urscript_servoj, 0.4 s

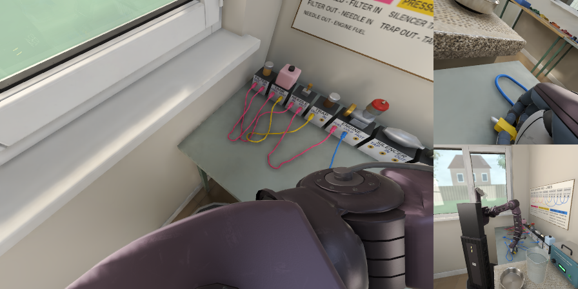R joints 39 121 -129 112 -89 44 16, -136 -466 -2, -12 -16 -98, -84 54 2, 1, tips 15 30 89, 15 50 91, 5 39 59, -8 34 50, -18 33 45. Torso joints 639. Base. Head -19 62. Camera 109 -22 521, 44 -16 -88, -33 -94 0
servoj([0.6734, 2.1104, -2.2437, 1.9533, -1.5502, 0.7598, 0.2802])
rq_move(250)
set_thumb([0.015, 0.030, 0.089])
set_index([0.015, 0.050, 0.091])
set_middle([0.005, 0.039, 0.059])
set_ring([-0.008, 0.034, 0.050])
set_little([-0.018, 0.033, 0.045])
set_torso([0.639])
set_base([0.000, 0.000, 0.0000])
set_head([-0.3386, 1.0835])

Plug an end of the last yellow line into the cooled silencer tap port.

servoj([0.6808, 2.1019, -2.2511, 1.9470, -1.5579, 0.7448, 0.2899])
rq_move(255)
set_thumb([0.018, 0.047, 0.078])
set_index([0.020, 0.033, 0.079])
set_middle([0.005, 0.039, 0.056])
set_ring([-0.008, 0.036, 0.047])
set_little([-0.018, 0.034, 0.043])
set_base([0.000, 0.000, 0.0002])
set_head([-0.3367, 1.0828])
